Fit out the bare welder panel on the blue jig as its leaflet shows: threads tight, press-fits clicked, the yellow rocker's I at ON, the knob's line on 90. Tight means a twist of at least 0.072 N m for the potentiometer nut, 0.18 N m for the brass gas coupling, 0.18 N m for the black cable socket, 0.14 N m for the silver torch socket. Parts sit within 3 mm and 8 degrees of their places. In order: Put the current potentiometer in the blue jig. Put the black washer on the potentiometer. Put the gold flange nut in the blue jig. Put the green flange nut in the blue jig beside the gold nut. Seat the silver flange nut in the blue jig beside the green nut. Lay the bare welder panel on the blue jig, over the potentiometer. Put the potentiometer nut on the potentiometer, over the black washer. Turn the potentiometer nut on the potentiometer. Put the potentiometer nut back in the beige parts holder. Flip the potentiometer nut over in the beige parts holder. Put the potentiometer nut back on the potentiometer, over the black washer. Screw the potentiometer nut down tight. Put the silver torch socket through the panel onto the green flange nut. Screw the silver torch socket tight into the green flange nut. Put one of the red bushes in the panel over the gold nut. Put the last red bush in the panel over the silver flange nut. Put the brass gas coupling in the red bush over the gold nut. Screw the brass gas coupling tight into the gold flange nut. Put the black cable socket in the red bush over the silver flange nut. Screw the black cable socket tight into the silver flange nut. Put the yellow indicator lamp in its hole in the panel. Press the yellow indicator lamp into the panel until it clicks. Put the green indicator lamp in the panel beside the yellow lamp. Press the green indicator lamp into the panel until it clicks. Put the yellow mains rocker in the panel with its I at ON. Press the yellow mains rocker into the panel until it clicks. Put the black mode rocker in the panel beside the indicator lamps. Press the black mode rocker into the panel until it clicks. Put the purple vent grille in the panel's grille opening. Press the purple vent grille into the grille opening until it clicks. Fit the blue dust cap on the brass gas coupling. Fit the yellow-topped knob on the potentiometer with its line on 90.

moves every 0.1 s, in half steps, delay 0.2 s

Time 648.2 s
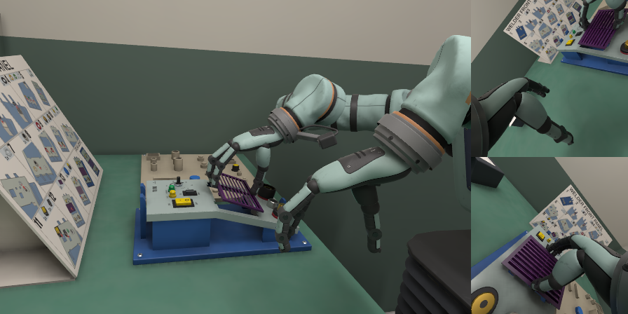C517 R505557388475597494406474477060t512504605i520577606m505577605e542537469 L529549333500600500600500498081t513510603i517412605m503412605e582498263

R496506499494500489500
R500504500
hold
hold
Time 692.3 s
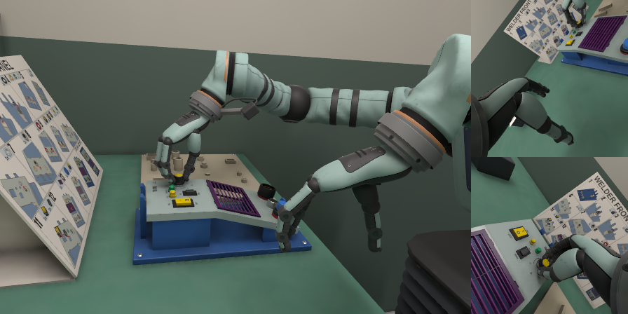C517 R480556393499600499414499449012t514527605i520554605m506549606e540531465 L529549333500600500600500498081t513510603i517412605m503412605e583498263

Rt499494500i500506500m500509500
Ri500504500
Ri500500501
Ri500498500
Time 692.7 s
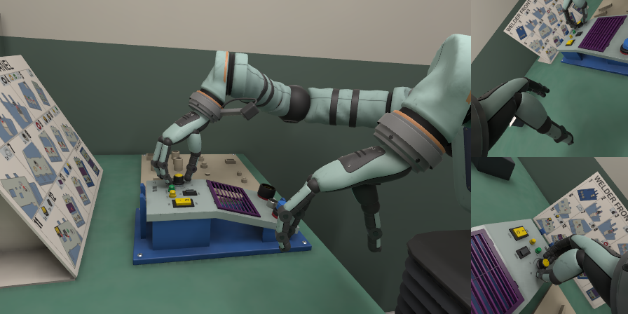C517 R480556393499600499414499449025t513521605i520560605m506557606e540531465 L529549333500600500600500498081t513510603i517412605m503412605e583498263

R504500501
hold
R502488502
R506476507
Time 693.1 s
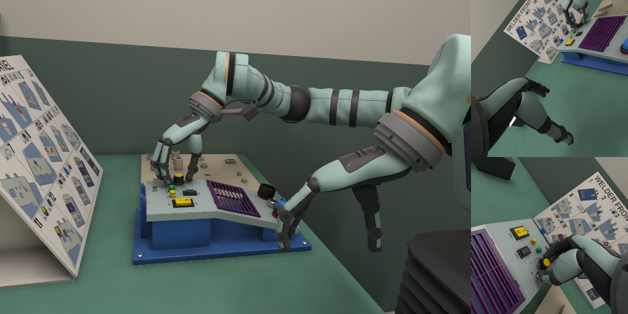C517 R480557393499600499414499449026t513520605i520558605m506559606e540531465 L529549333500600500600500498081t513510603i517412605m503412605e583498263

R524462530502504500500
R543454552502506500500
R557456570500506500500
R563460579500508498500
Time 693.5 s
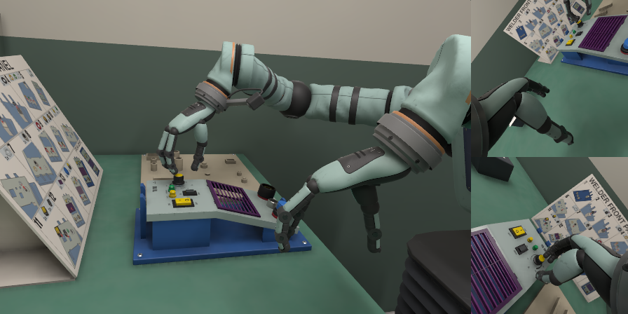C517 R482552395499600500413499450027t513520605i520560605m506559606e541528468 L529549333500600500600500498081t513510603i517412605m503412605e583498263

R566464582500508498500
R563466579500508498500
R558470572502506498500
R549474561502506498500
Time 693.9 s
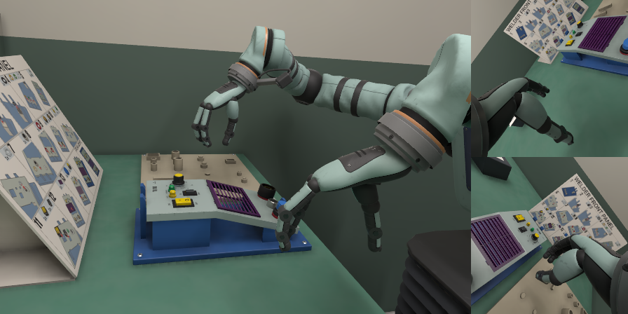C517 R496543414498600499410498456026t513520605i520558605m506559606e552521485 L529549333500600500600500498081t513510603i517412605m503412605e583498263

R535482542
R521486524
R511492514502502498500
R506494507
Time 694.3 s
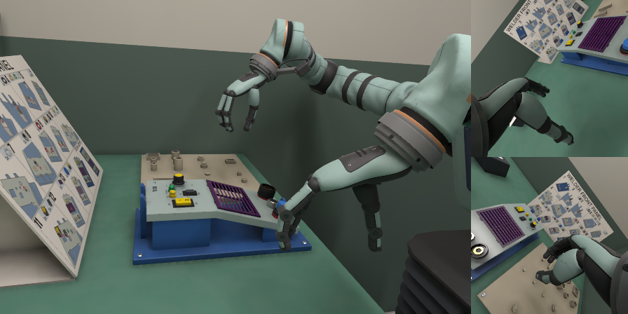C517 R505539425499600500409499459026t513520605i520558605m506559606e564515496 L529549333500600500600500498081t513510603i517412605m503412605e583498263

R505496503
hold
hold
hold
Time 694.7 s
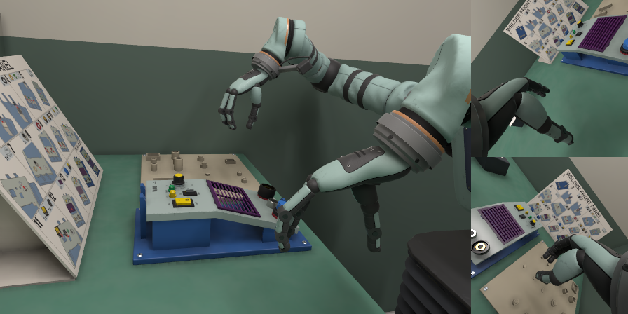C517 R506538427500600500408500460026t513520605i520558605m506559606e567514497 L529549333500600500600500498081t513510603i517412605m503412605e582498263

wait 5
R502496498
hold
hold
hold
hold
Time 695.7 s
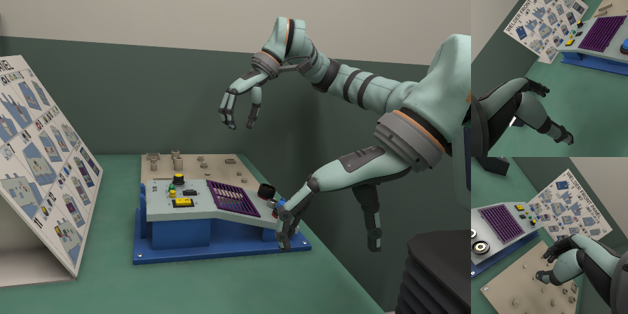C517 R506538427500600500408500460026t513520605i520558605m506559606e566514497 L529549333500600500600500498081t513510603i517412605m503412605e582498263

hold
hold
hold
hold
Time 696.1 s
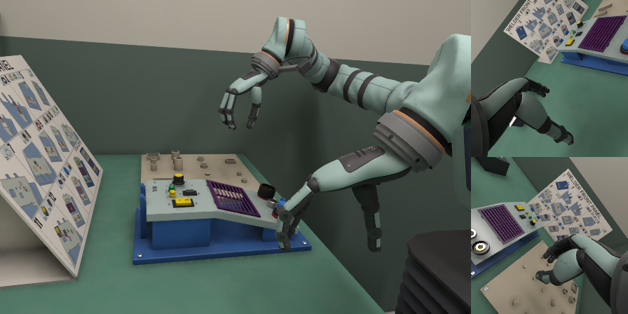C517 R506538427500600500408500460026t513520605i520558605m506559606e566514497 L529549333500600500600500498081t513510603i517412605m503412605e582498263

hold
hold
hold
hold
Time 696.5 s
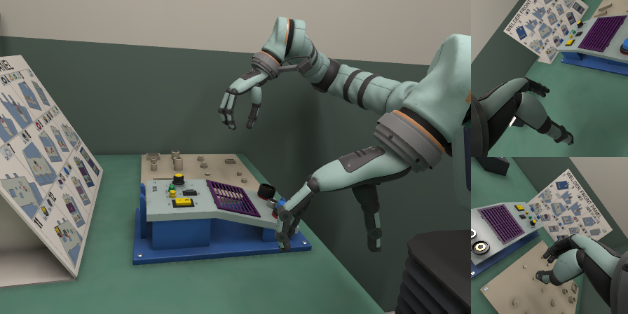C517 R506538427500600500408500460026t513520605i520558605m506559606e566514497 L529549333500600500600500498081t513510603i517412605m503412605e582498263

done
